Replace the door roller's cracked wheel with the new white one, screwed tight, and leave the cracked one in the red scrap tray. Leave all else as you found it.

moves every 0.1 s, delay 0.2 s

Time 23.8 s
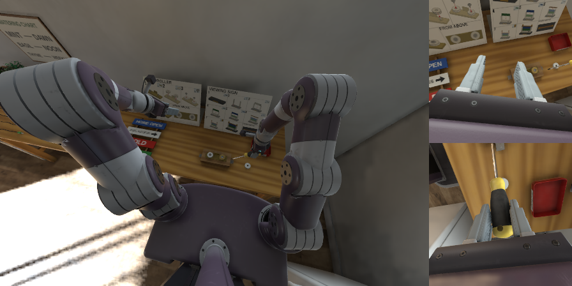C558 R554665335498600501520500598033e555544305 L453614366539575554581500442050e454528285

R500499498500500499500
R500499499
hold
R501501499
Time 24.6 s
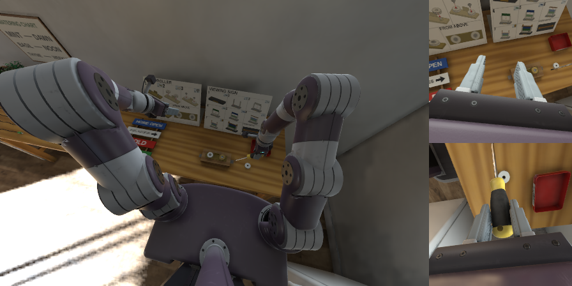C558 R556668334500600499520501598033e555548309 L453614366539575554581500442050e454528285

R485518502501500500500
R476501504
R471489504
R470483505
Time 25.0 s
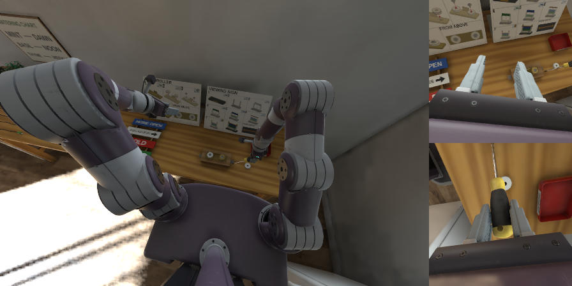C559 R551678335500600500521500598033e550554314 L453614365539575554581500442050e454527285

R469483506
R468486506
R469490506
R472492505
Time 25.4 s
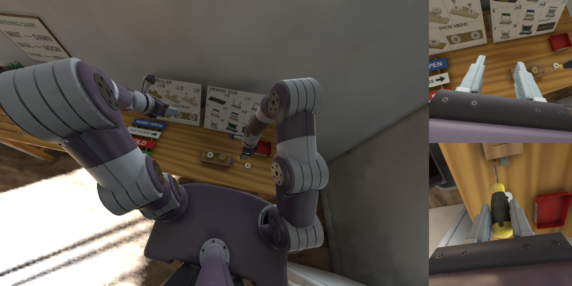C559 R538671338501600500521500598032e542550310 L453614366539575554581500442050e454528285

R478495503500500501497
R485497502501500501508
R492498501
R497497500
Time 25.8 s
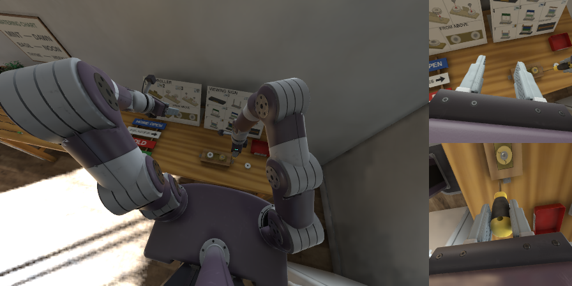C559 R527669340501600500521500598032e536550309 L453614366539575554581500442050e454527285

R503491499500502502500
R505483498500504501500
R504476498500508500500
R502472499500513500500
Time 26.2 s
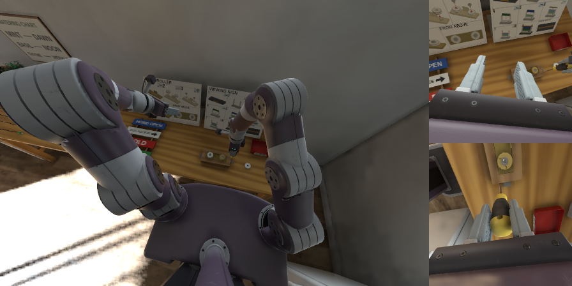C559 R526666341499600500523500597031e537548307 L453614366539575554581500442050e454528285

R498475501500516500500
R493481503500516500500
R488489507500516500500
R484495510500516500500
